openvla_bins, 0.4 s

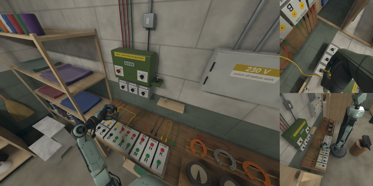R -153 137 689, 94 -6 34, -31 -59 75, 0, tips 24 42 129, 25 67 131, 8 54 76, -13 52 67. Base. Head -62 38. Camera 839, 0 -79 -62

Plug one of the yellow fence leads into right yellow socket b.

108 158 193 131 96 100 0 128 128 128 128 128 128 128 128 128 128 128 128 128 128 128 128 128
